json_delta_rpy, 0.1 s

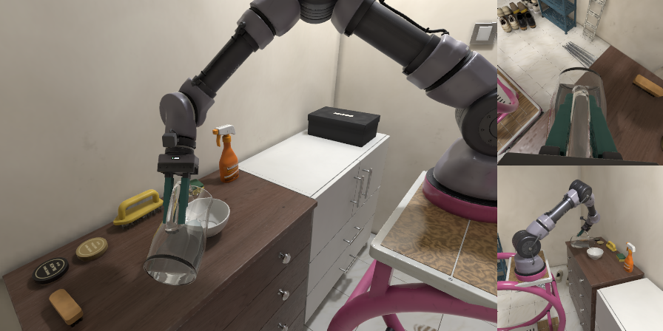R 673 376 1005, -37 50 -79, 80 59 0, 21. Camera 222 614 1367, 61 -65 -45, -74 -67 -4

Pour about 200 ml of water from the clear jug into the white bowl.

{"arm": {"position": {"x": 0.5, "y": -0.6, "z": 1.1}, "rotation": {"roll": 0.4, "pitch": 0.3, "yaw": 0.0}, "grip": 0.00}}
